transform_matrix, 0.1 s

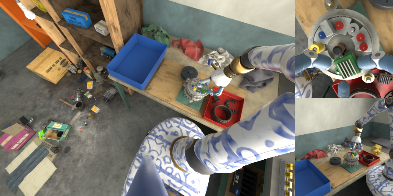R 417 45 158, -7 25 -97, 50 -83 -25, 43, tips 0 -28 133, 25 16 132, -26 15 133. Base. Camera -8 179 711, 35 19 -92, 48 -88 0
matrix: 0.861 0.504 -0.074 0.417 0.505 -0.827 0.245 0.045 0.063 -0.248 -0.967 0.158; gripper: 0.043; thumb: 0.000 -0.028 0.133; index: 0.025 0.016 0.132; middle: -0.026 0.015 0.133
base: 0.000 0.000 0.000

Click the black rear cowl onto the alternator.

matrix: 0.860 0.505 -0.069 0.441 0.507 -0.834 0.219 0.060 0.053 -0.224 -0.973 0.173; gripper: 0.044; thumb: 0.000 -0.029 0.133; index: 0.026 0.015 0.132
